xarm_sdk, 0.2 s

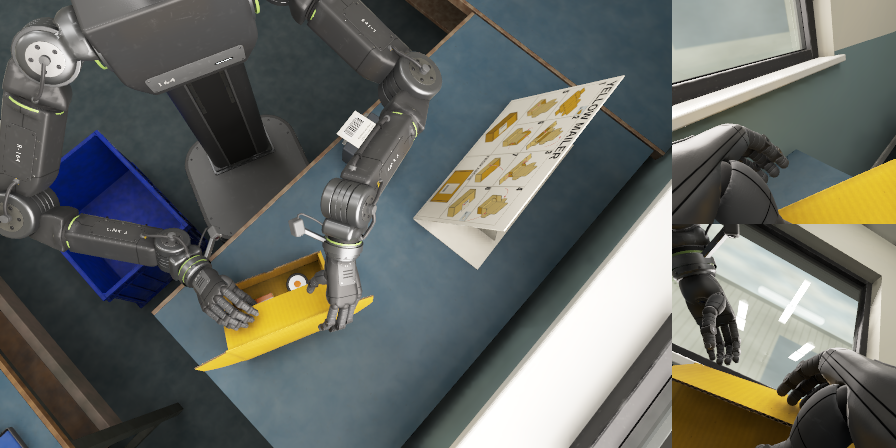R 578 -84 195, 76 53 -37, 45 -2 89, 46, tips 13 10 104, 18 69 106, 3 69 106, -10 71 102, -23 71 92. L 633 30 256, 12 -53 -84, -98 4 -17, 56, tips 12 -5 105, 17 -74 105, 3 -74 105, -10 -74 102, -23 -75 92. Base. Camera 704 26 1045, -24 11 -96, 41 91 1
right.set_servo_cartesian([577.9, -83.8, 195.2, 112.5, -14.6, 119.2])
right.set_gripper_position(486)
right.move_thumb(12.7, 10.1, 104.4)
right.move_index(17.7, 68.7, 105.6)
right.move_middle(3.2, 68.7, 105.5)
right.move_ring(-10.4, 71.1, 102.1)
right.move_little(-23.0, 70.6, 91.8)
left.set_servo_cartesian([633.1, 30.2, 255.8, -168.4, -30.8, -98.6])
left.set_gripper_position(594)
left.move_thumb(12.5, -5.0, 104.6)
left.move_index(17.4, -74.1, 105.0)
left.move_middle(3.4, -73.8, 105.2)
left.move_ring(-10.1, -73.5, 102.0)
left.move_little(-23.2, -75.5, 91.6)
base.move(0.0, 0.0, 0.0)

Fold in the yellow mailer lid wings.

right.set_servo_cartesian([578.9, -83.8, 192.2, 113.0, -15.0, 119.1])
right.set_gripper_position(487)
right.move_thumb(12.9, 9.6, 105.2)
right.move_index(17.6, 68.6, 105.5)
right.move_middle(3.2, 68.9, 105.6)
right.move_ring(-10.5, 59.5, 101.1)
right.move_little(-22.8, 71.1, 91.2)
left.set_servo_cartesian([633.2, 30.3, 254.4, -168.3, -30.9, -98.5])
left.set_gripper_position(596)
left.move_thumb(12.1, -5.0, 104.2)
left.move_middle(3.4, -73.9, 105.3)
left.move_ring(-10.1, -73.7, 102.0)
left.move_little(-23.6, -75.4, 91.5)
